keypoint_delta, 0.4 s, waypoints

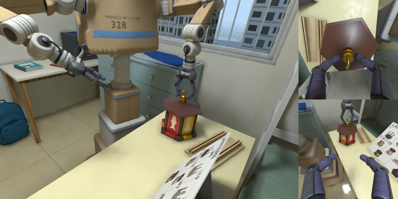R -162 260 642, 76 57 31, 38 0 -92, 62, tips 0 -40 146, 0 39 147. L 210 372 810, 1 100 0, -74 1 68, 41, tips 0 29 146, 0 -28 146. Base. Camera 597, 3 45 89, 100 -7 0

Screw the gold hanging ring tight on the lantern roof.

R501500500497500505501500496t500500500i500501500 L501501501495500501505500498t500502500i500497500
